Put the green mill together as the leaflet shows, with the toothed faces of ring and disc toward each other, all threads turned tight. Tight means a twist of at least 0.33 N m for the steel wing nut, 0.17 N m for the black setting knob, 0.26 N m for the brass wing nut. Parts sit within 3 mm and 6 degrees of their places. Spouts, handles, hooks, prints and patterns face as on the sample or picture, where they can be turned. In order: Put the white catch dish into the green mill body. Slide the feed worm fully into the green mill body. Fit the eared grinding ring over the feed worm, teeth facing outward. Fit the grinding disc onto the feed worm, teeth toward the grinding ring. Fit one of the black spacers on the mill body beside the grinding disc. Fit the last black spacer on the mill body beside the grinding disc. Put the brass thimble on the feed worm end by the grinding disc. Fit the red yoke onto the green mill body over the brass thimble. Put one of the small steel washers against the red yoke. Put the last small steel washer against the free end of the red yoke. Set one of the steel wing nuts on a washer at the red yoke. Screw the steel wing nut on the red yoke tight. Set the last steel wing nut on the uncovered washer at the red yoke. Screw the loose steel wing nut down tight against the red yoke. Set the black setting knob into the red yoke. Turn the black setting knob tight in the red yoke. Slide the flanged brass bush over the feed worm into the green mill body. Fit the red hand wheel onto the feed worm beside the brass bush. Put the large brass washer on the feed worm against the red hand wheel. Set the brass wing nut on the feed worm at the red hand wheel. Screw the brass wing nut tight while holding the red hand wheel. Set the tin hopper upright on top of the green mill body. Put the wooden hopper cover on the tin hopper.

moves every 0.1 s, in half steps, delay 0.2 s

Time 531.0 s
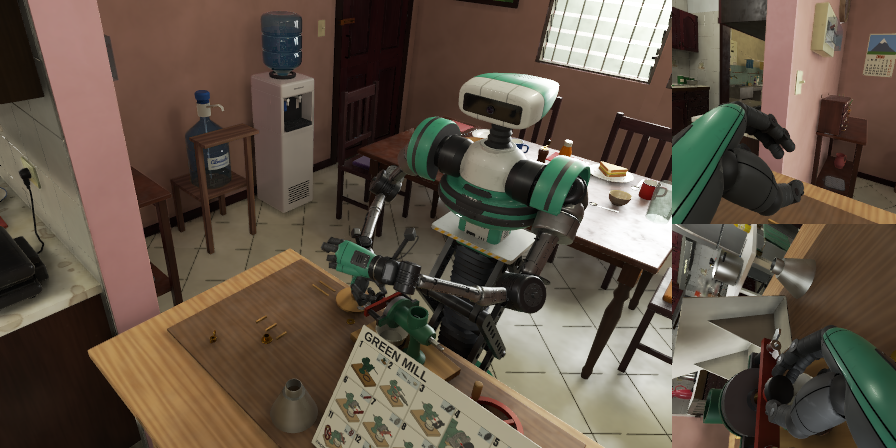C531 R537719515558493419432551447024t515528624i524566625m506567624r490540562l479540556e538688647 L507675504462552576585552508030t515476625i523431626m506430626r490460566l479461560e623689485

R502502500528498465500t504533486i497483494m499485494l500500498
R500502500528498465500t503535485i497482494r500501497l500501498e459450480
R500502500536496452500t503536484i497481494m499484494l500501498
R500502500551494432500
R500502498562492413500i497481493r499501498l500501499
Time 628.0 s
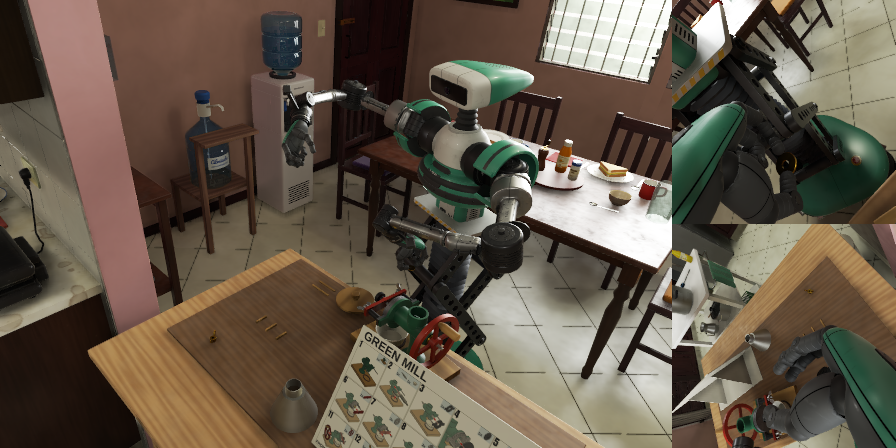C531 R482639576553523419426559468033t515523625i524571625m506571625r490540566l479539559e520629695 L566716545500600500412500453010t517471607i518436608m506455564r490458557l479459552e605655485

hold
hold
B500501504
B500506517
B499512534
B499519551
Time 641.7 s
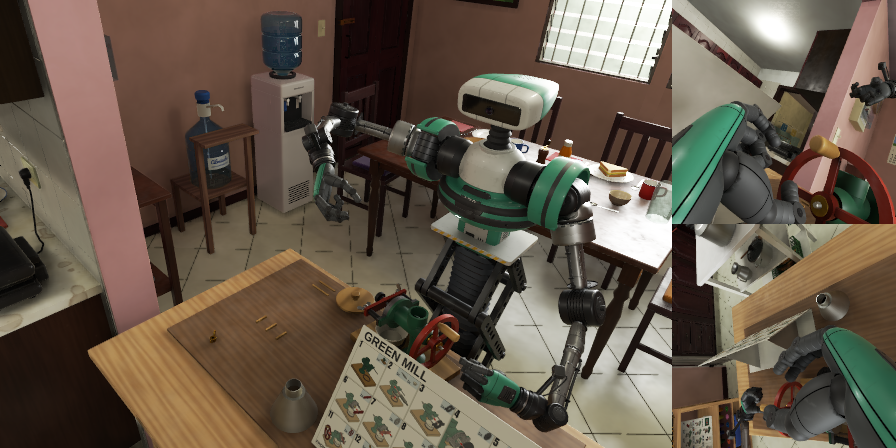C531 R513639501577523441441559445033t515523625i524571625m506571625r490540566l479539559e509629627 L584711449436506576562562548025t516481607i516425609m506457575r490460566l479461560e670704491

Lt498527511i505475509m499448543
Lt500521504i505487503m500445526
Lt499511500i505495500m502466506
Lt499505499i503498499m502484500
hold
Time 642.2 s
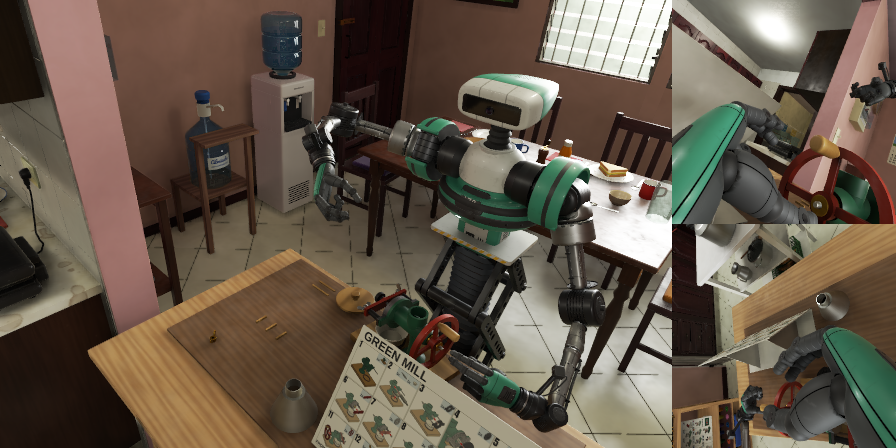C531 R513639501577523441441559445033t515523625i524571625m506571625r490540566l479539559e509629627 L584712449436506576562562548096t517510623i522396625m505400626r490460566l479461560e670704490

hold
hold
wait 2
L497458486494492494500t500489502i500502500m500505500
L493416472487484489500t500484502i500507500m500510500
L492392466483480487500t500483501i500508499m500512500
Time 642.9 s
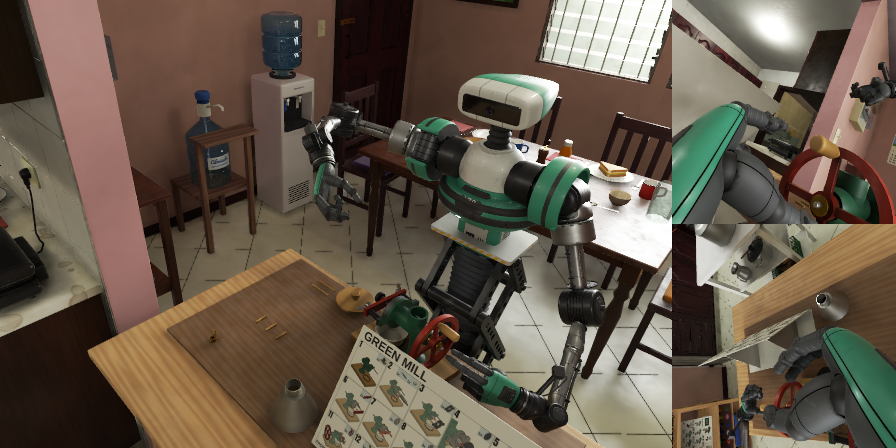C531 R513639501577523441441559445033t515523625i524571625m506571625r490540566l479539559e509629627 L583709448435508575562562548096t515510623i523400626m507395625r490460566l479461560e671704491

L491394468485480487500t500488500m500512500e545472482
L491394468485480489500t500488500i501507499m500512500e541466474
L489394469485480489500t500486500i501511500m500512500
L489396469485480489500t500486500i500512500m500512500
L489394469483480489500i500512500m500512500
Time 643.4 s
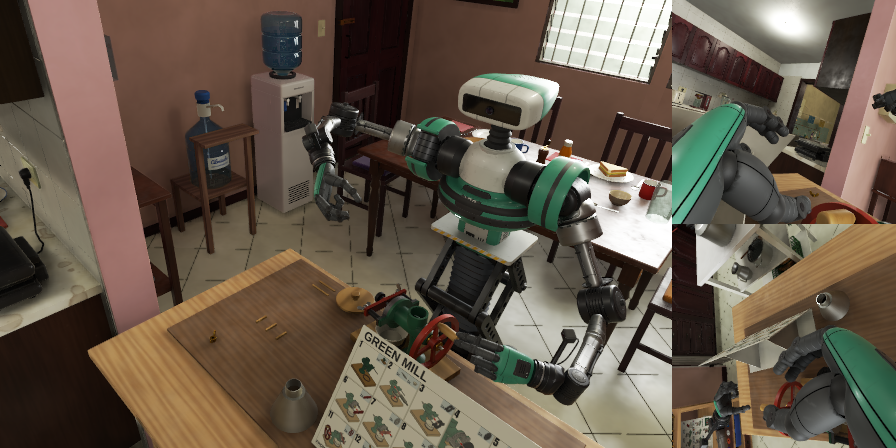C531 R513639501577523441441559445033t515523625i524571625m506571625r490540566l479539559e509629627 L580682439425526561561561550057t515486625i524414625m506415625r490460566l479461560e682696485

L491394468483480487500t500498500i500512500m500511500e528438457
L489394469485480487500t500499500i500505500m500505500e528428453
L489396469485480489500t500502500m500501500e524422453
L489396469485480489500t500496499i500501499m500502499r500500499l500500499
L487394469483480487500t500499500i500503500m500502500r500501500l501500500
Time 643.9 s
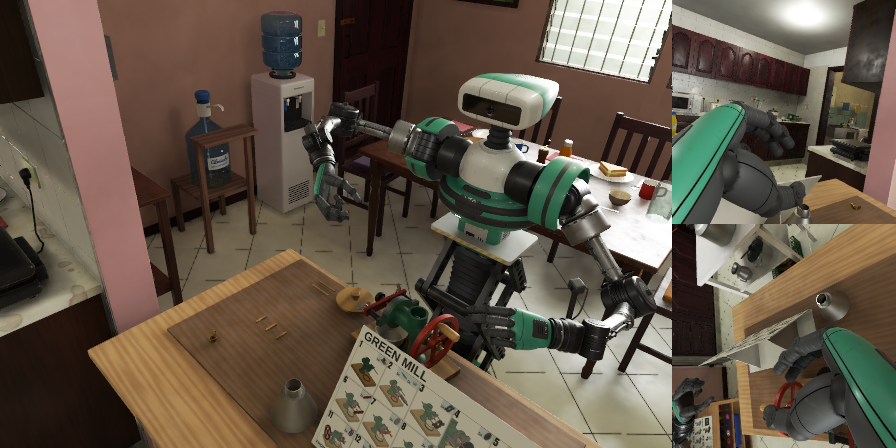C531 R513639501577523441441559445033t515523625i524571625m506571625r490540566l479539559e509629627 L577658431420540544560562552036t515478625i524427625m506428625r490460566l479461560e688679474

L487394469483480487500t500498500i500501500r500500499
L489396469483478489500t500494499i500503500m500503500r500500497l500499498
L489396469485478489500t499500500i500501500m500500501r499500500l500499500
L487396469485480489500m500499500r500500501l500500501
L486396467485480487500t500503501i500499500
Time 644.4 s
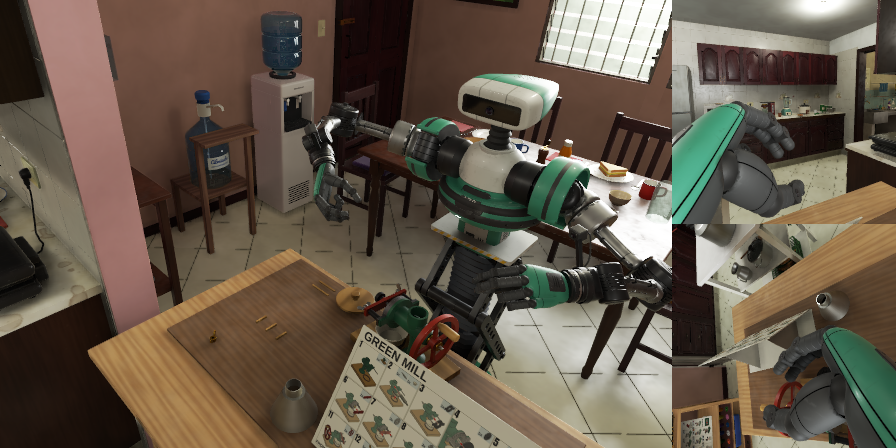C531 R513639501577523441441559445033t515523625i524571625m506571625r490540566l479539559e509629627 L574629421419555521557563553028t515474624i524430625m506431625r490460564l479460558e688659464

L485398469483480487500
L485402471483480489500
L487416477488482491500
L491434482490486492500
L496464490494492494500
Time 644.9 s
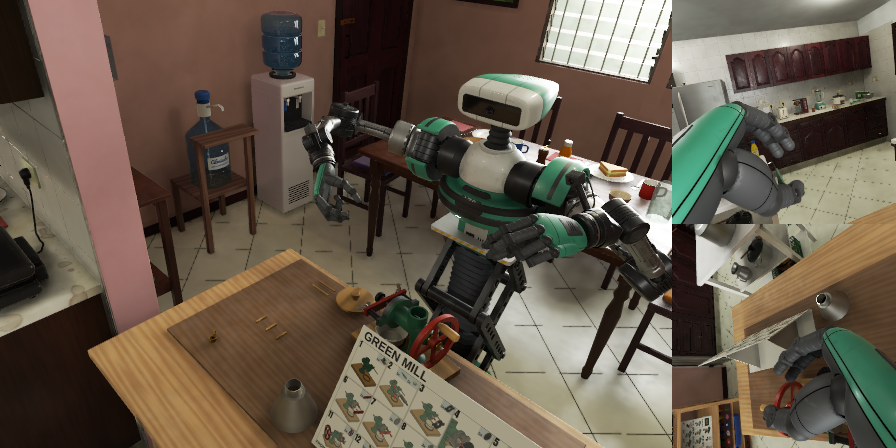C531 R513639501577523441441559445033t515523625i524571625m506571625r490540566l479539559e509629627 L571606413423564502554564554032t515477625i524429625m506429625r490460566l479461560e672648457

L498488496
hold
hold
hold
B498496500
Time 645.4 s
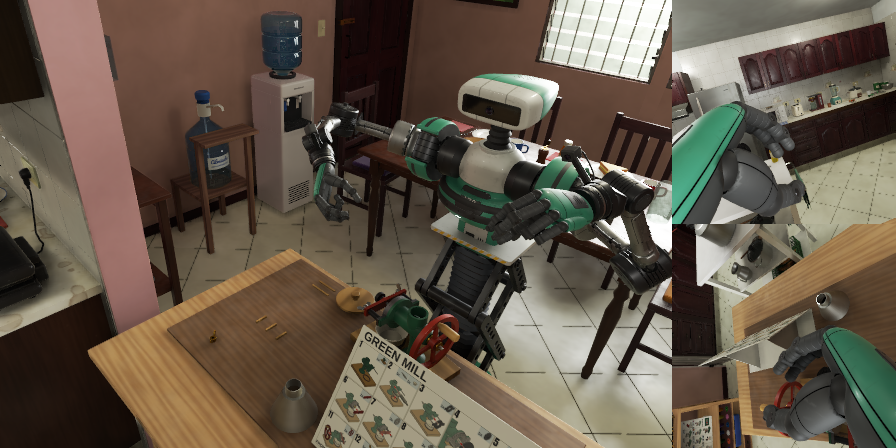C531 R513639501577523441441559445033t515523625i524571625m506571625r490540566l479539559e509629627 L570600411425566496554564555032t515477625i524429625m506429625r490460566l479461560e669645456

B495488500
B492478500
B489469500
B485462499
B483458499
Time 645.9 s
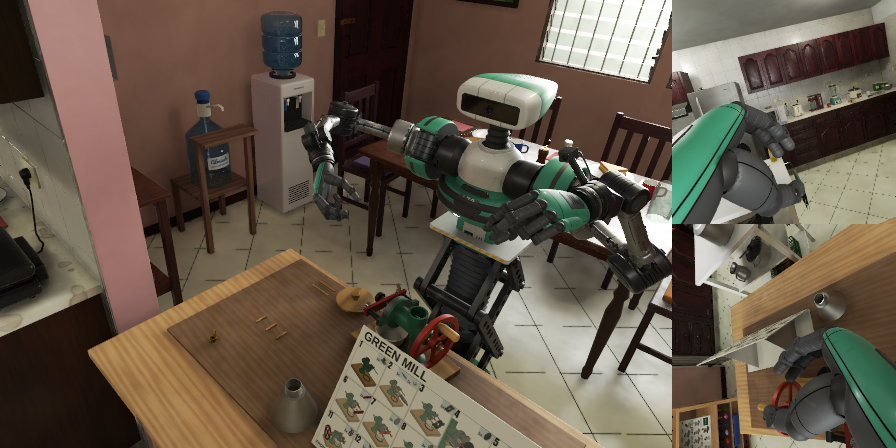C531 R511639508577523441441559446033t515523625i524571625m506571625r490540566l479539559e506629634 L567600417425566496554564555032t515477625i524429625m506429625r490460566l479461560e665645464

B482455500
B483455500
B483456500
B484459499
L500500498 B486464500
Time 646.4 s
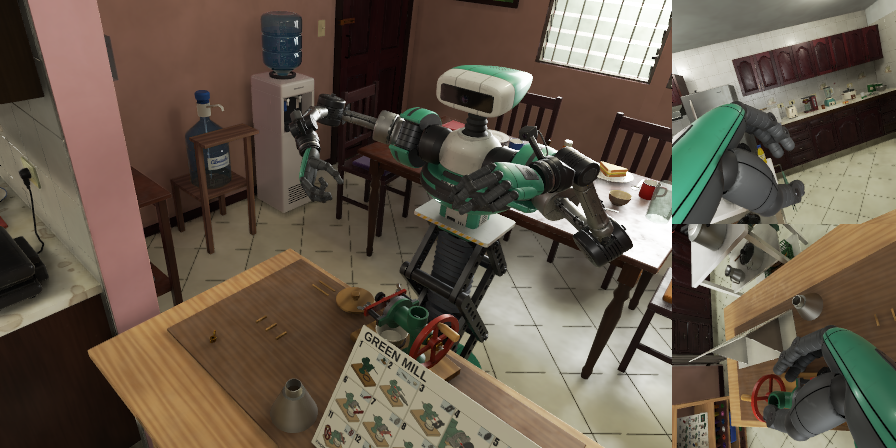C531 R500639532577522440441559446033t515523625i524571625m506571625r490540566l479539559e496629657 L557599441425566496554564554032t515477625i524429625m506429625r490460566l479461560e655645486

B489471500
B492480500
B496489499
B499495495
B500493482
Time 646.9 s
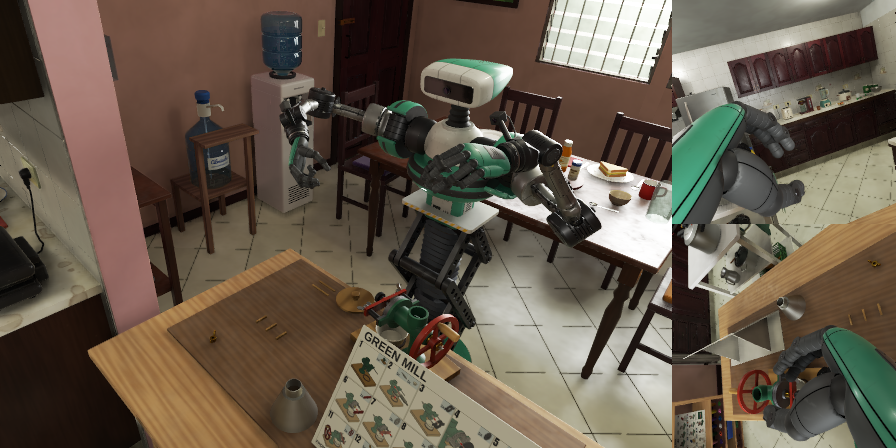C531 R494639546577522440441559445033t515523625i524571625m506571625r490540566l479539559e490629670 L550599456426567495554564554032t515477625i524429625m506429625r490460566l479461560e649645499

B499486464
B498479448
B497475439
B498474438
B498477445
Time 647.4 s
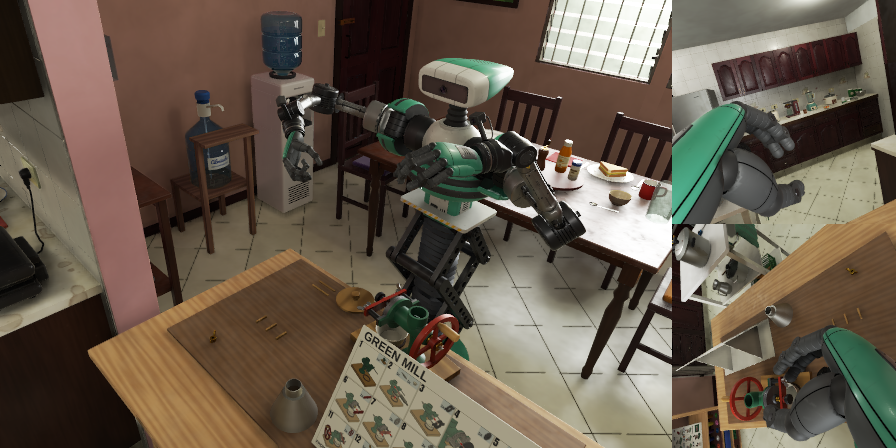C531 R481639566568523431434559454033t515523625i524571625m506571625r490540566l479539559e494629691 L524600468425566506561564547032t515477625i524429625m506429625r490460566l479461560e628645500

B499483459
B499491477
B500496487
B501493480
B503486462
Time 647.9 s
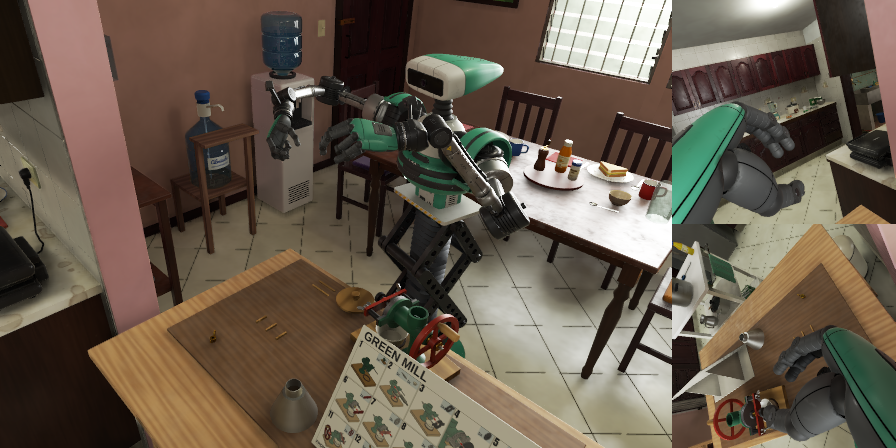C531 R471639589559522422428559463033t515523625i524571625m506571625r490540566l479539559e500629710 L501599487427567515566564538032t515477625i524429625m506429625r490460566l479461560e608645503

B504479447
B505475439
B505474438
B504478445
B502485460
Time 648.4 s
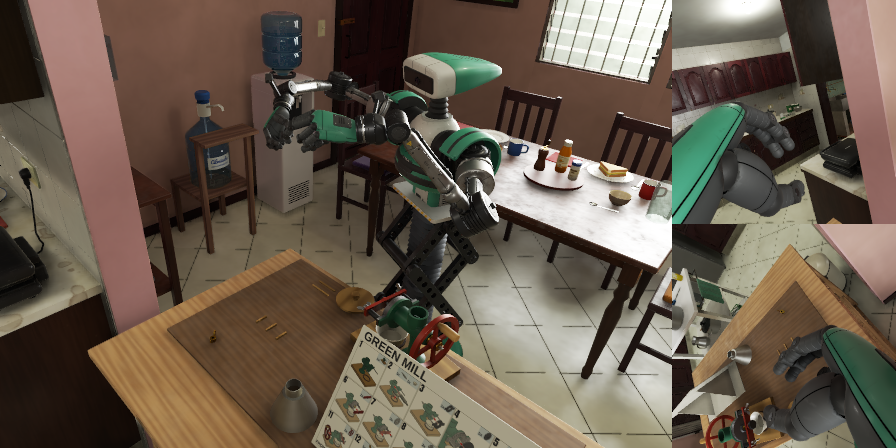C531 R460639616546522414424559475033t515523625i524571625m506571625r490540566l479539559e510629734 L474600510430567527572564527032t515477625i524429625m506429625r490460566l479461560e579645511

B501493479
B501496487
B504493479
B507486461
B510480445
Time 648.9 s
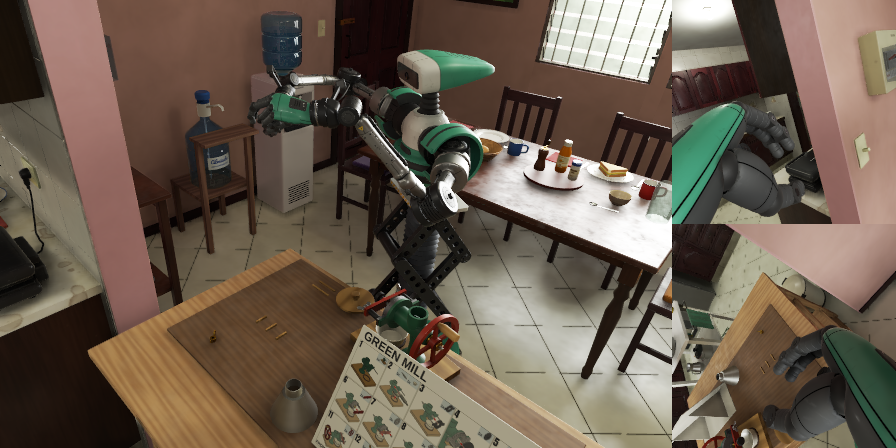C531 R457638636535523409421559485033t515523625i524571625m506571625r490540566l479539559e518629746 L458599528434566535574564519032t515477625i524429625m506429625r490460566l479461560e565645517

B511476437
B511476438
B509480447
B506486462
B503494480
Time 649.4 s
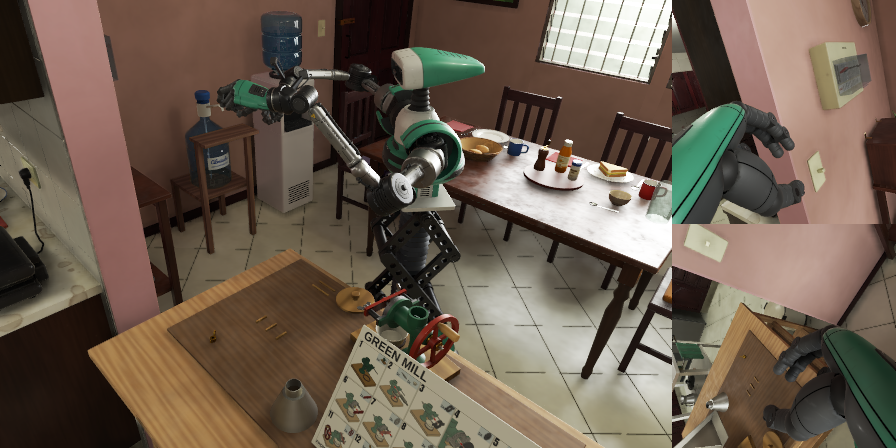C531 R450639675516522404420560501033t515523625i524571625m506571625r490540566l479539559e534629767 L429600570443567548577564502032t515477625i524429625m506429625r490460566l479461560e533645533

hold
hold
hold
hold
hold
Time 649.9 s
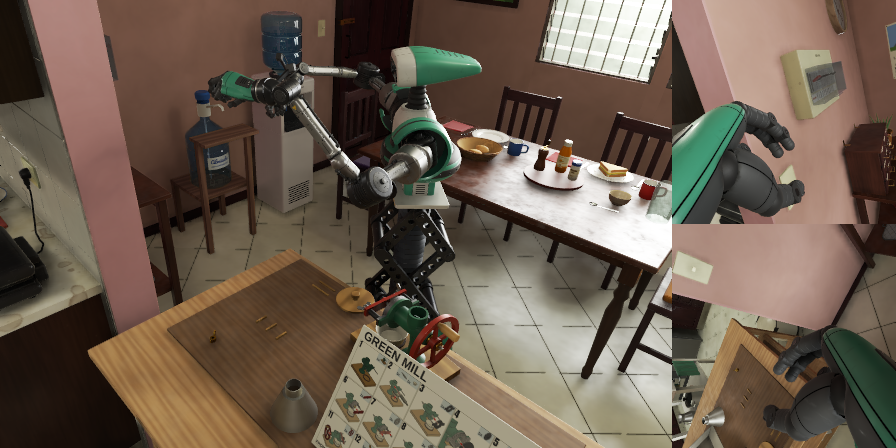C531 R451639678512523403420559504033t515523625i524571625m506571625r490540566l479539559e537629770 L426600574444566550577564500032t515477625i524429625m506429625r490460566l479461560e528645536

hold
hold
hold
hold
hold
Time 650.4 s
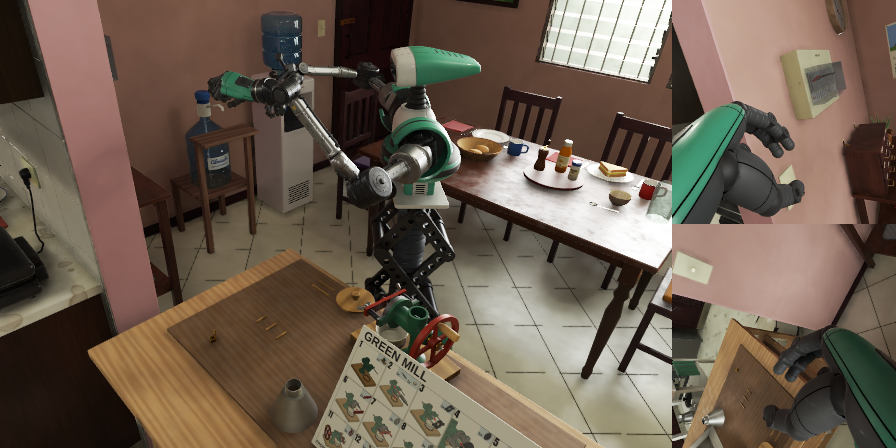C531 R451639679512522403420559504033t515523625i524571625m506571625r490540566l479539559e537629770 L426600575444566550577564500032t515477625i524429625m506429625r490460566l479461560e528645537

R500502502 L500502502
R500510502e496524500 L500508502e494516504
R500522500e492548502 L498520500e488530507
R498536500e488566503 L496536500e484548509
R496542500e490568502 L496544500e486554507
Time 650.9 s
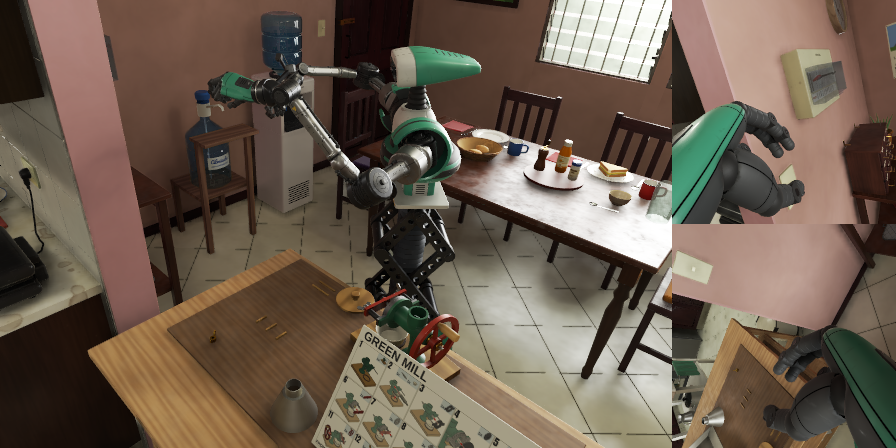C531 R451641679512523403420559504033t515523625i524571625m506571625r490540566l479539559e536634770 L426602575444566550577564500032t515477625i524429625m506429625r490460566l479461560e527648537

R498550500e492568502 L498552500e490558502
R498546500e492562502 L500548500500500498500e490554502
R500540500500500500500e492558502 L500542498e488548503
R500538500e492556502 L500536500e488546503
R500540500e492556502 L500538500e488548501
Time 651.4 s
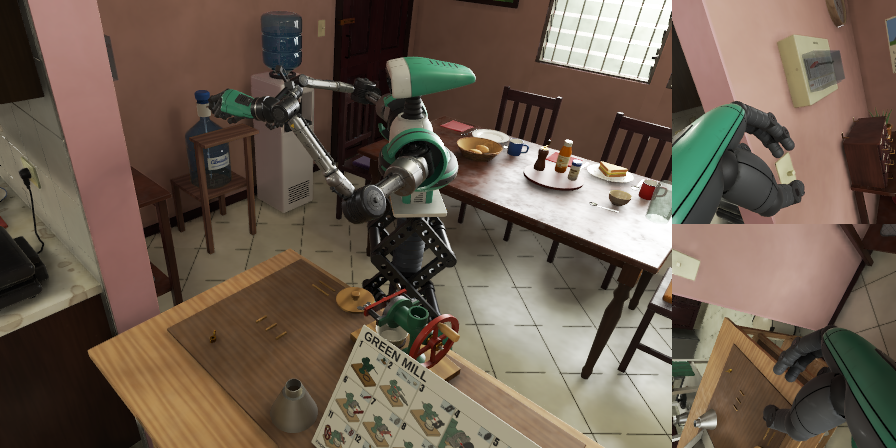C531 R450653679512522403420559504033t515523625i524571625m506571625r490540566l479539559e534650771 L425614575445567550577563500032t515477625i524429625m506429625r490460566l479461560e524662538

R500544500500500498500e492560502 L500544500e488554501
R500546500e490562502 L500546500e488556501
R500546500e492562502 L498548502e488556501
R500540500e492558502 L500540500e488550501
R500538500e492554502 L500538500e488546501
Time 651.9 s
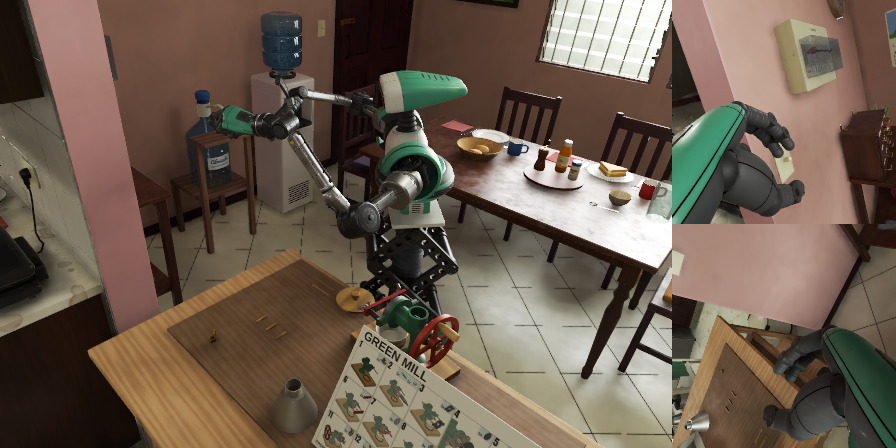C531 R450664679512522403420560504033t515523625i524571625m506571625r490540566l479539559e532666771 L425625575445567550577563500032t515477625i524429625m506429625r490460566l479461560e521676538

R502536500e492550502 L502534500e488544501
R500538500e492552502 L500538500e488546499
R500542500e490558502 L500542500e488550499
R500542500e490560502 L500542500e486552499
R500540500e490560502 L502540500e484552501
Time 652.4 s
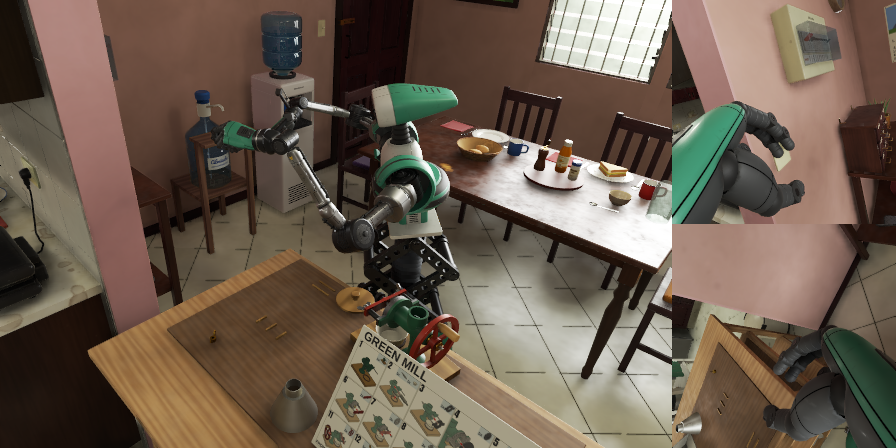C531 R450674679512522403420560504033t515523625i524571625m506571625r490540566l479539559e530680772 L425635575445567550577563500032t515477625i524429625m506429625r490460566l479461560e518688538

R502538500e488560503 L504538500e484552501
R504536500500500502500e488562501 L504536502e482552501
R504532500e486562501 L504530500e478548501
R502522500e484554499 L504520500e478538503
R502508500e486538497 L504506500500500502500e486522505
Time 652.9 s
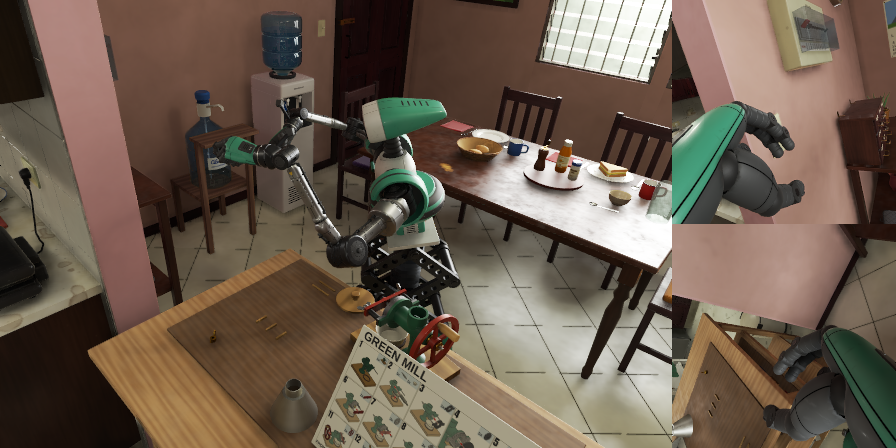C531 R450685679512522403420560504033t515523625i524571625m506571625r490540566l479539559e527696773 L426646575445567550577563500032t515477625i524429625m506429625r490460566l479461560e514701538

R504496500500500502500e494516496 L506496500
L506496500
hold
hold
L496508498
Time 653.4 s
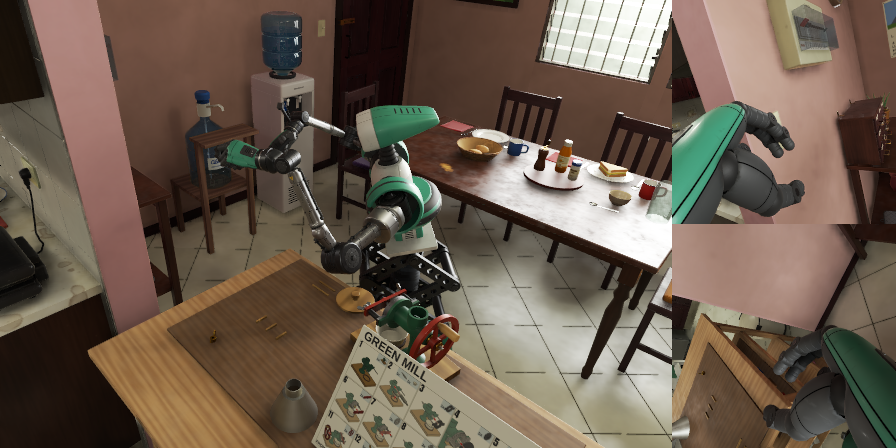C531 R451686679512522403419559504033t515523625i524571625m506571625r490540566l479539559e525701772 L427646575444566550577564500032t515477625i524429625m506429625r490460566l479461560e512704538

L497522482496500496500
L498540464492500492500
L495560446489498486500
L493574434487498483500
L493582428485498483500
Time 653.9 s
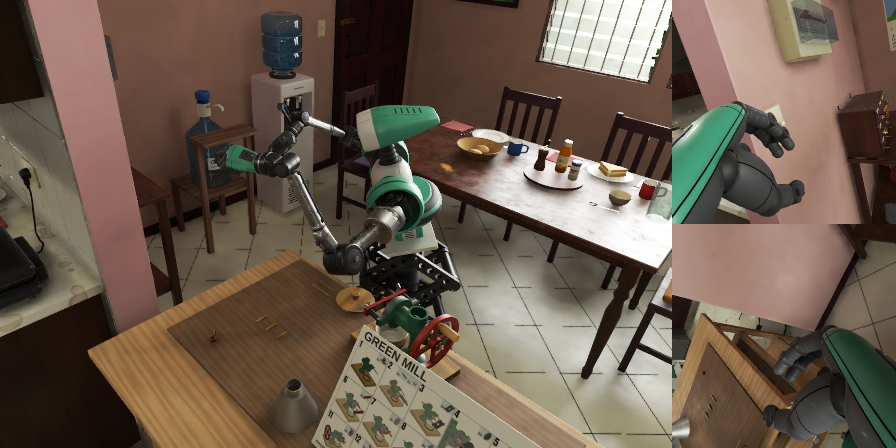C531 R451686679512522403419559504033t515523625i524571625m506571625r490540566l479539559e525701772 L426652570447570547579561498032t515477625i524429625m506429625r490460566l479461560e515706536

L493582428485498483500
L493582426485498481500
L493582426485498481500
L493584426485498483500
L493584428485498483500
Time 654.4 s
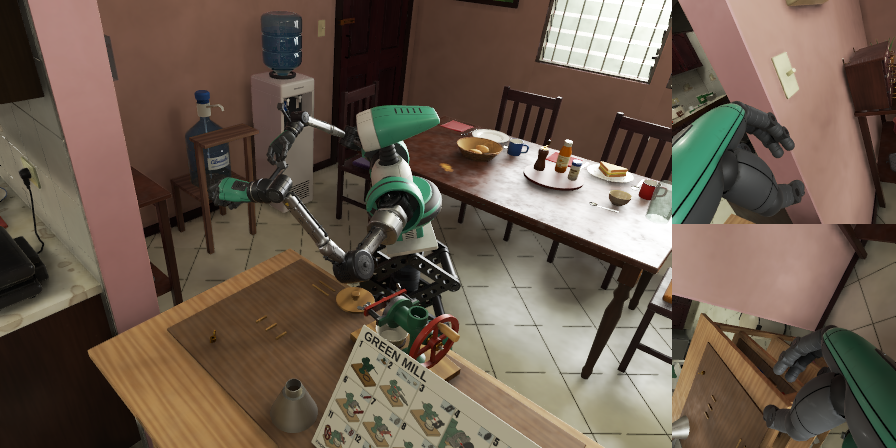C531 R451686679512522403419559504033t515523625i524571625m506571625r490540566l479539559e525701772 L425674551458583537588547493032t515477625i524429625m506429625r490460566l479461560e522708533

L493584428485498481500
L493584428483498481500
L493582428483498483500
L493582426483498483500
L493584428485498483500
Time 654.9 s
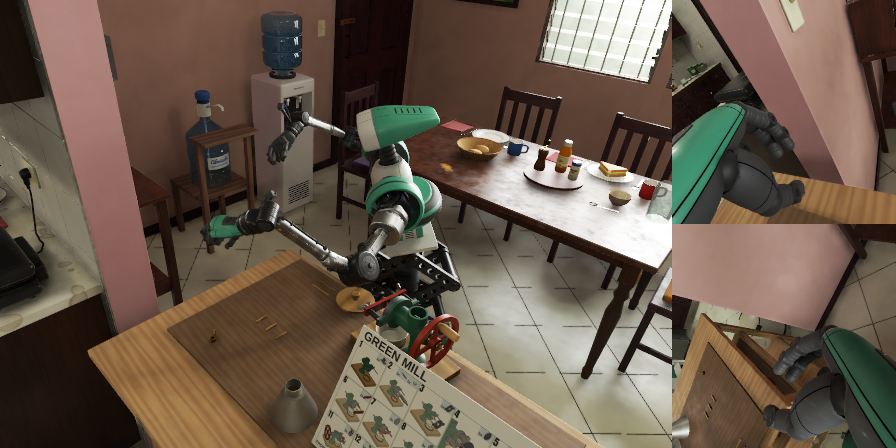C531 R451686679512522403419559504033t515523625i524571625m506571625r490540566l479539559e525701772 L423696532472593525594531489032t515477625i524429625m506429625r490460566l479461560e524709532

L491584428485496483500
L491582428483496483500
L491582428483498483500
R500500500 L493582430485498483500
L493580432485498483500
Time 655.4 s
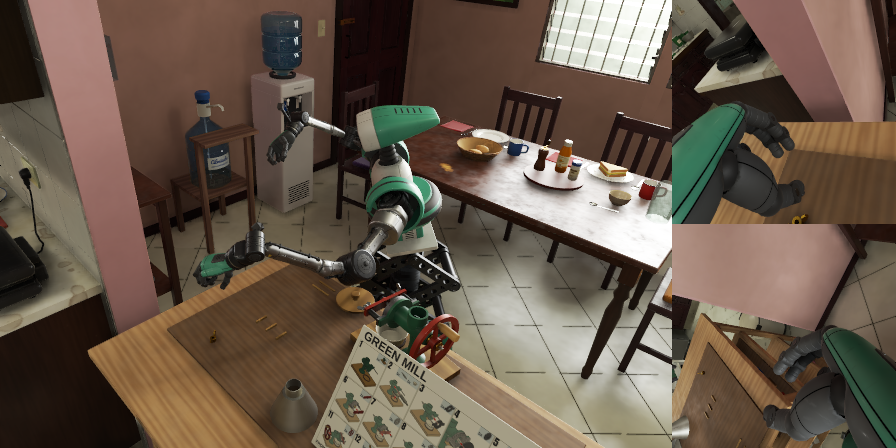C531 R451686679512522403419559504033t515523625i524571625m506571625r490540566l479539559e525701772 L422720510489599510598512488032t515477625i524429625m506429625r490460566l479461560e519708534

L493568440485498485500
L492550454487498489500
L495526474
L498508492
hold
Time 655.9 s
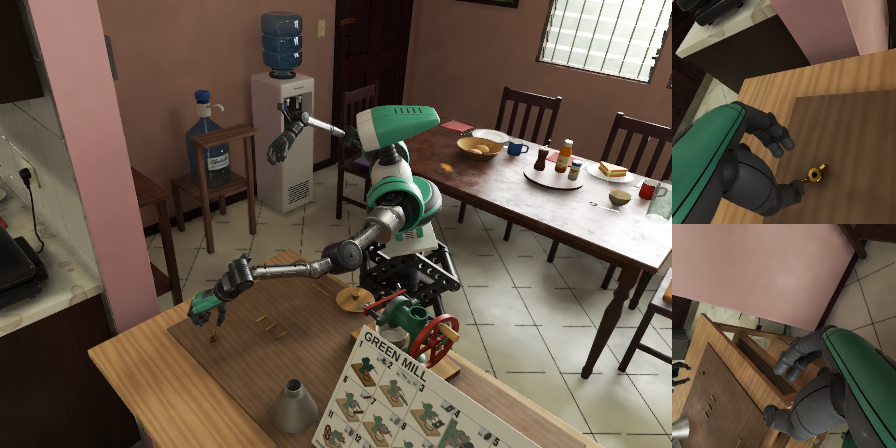C531 R451686679512522403419559504033t515523625i524571625m506571625r490540566l479539559e525701772 L421736497501600501599499489032t515477625i524429625m506429625r490460566l479461560e510701540

hold
hold
hold
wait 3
L502516506
L503534512500498500500
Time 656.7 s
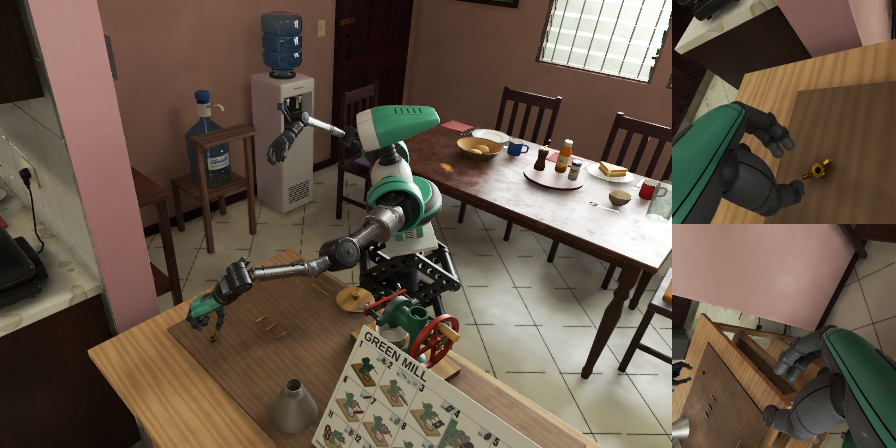C531 R451686679512522403419559504033t515523625i524571625m506571625r490540566l479539559e525701772 L421736496500600500599500489032t515477625i524429625m506429625r490460566l479461560e510702540

L503552514500496500500
L503558512500496500500
L502550510
L500534504500498502500
L500518500
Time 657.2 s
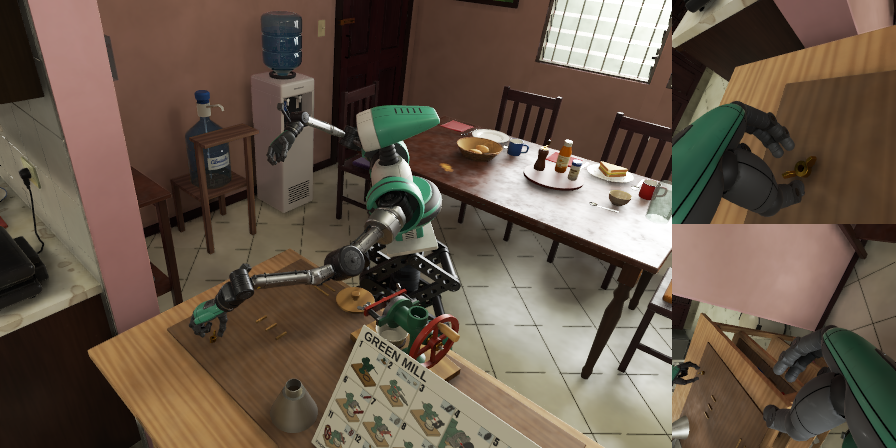C531 R451686679512522403419559504033t515523625i524571625m506571625r490540566l479539559e525701772 L422747499501600500600499491032t515477625i524429625m506429625r490460566l479461560e515711538

hold
hold
L500506500
Lt500501500
hold
